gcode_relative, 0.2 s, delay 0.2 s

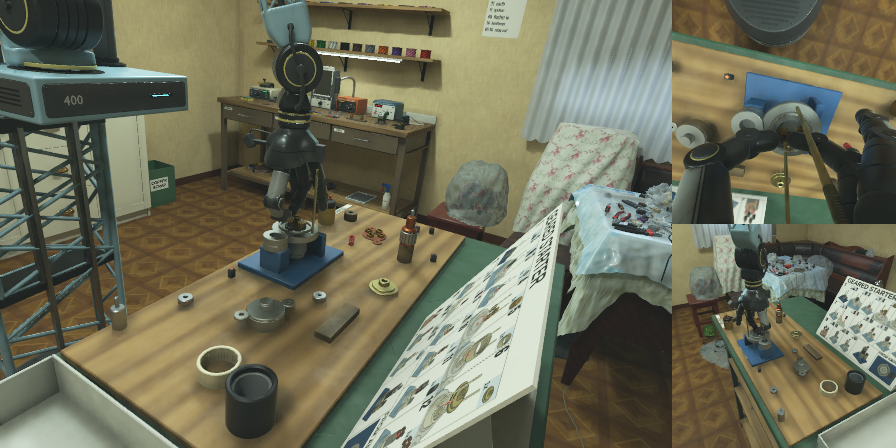R 541 105 121, 0 1 -100, -5 100 1, 9, tips 0 -18 158, 30 101 174, 0 14 160, -30 100 174. Base. Camera 913 -564 426, -35 86 -38, 91 41 10

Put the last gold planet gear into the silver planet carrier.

G91 G1 X0.3 Y0.2 Z-0.5 A0.0 B0.0 C0.0 S0.0
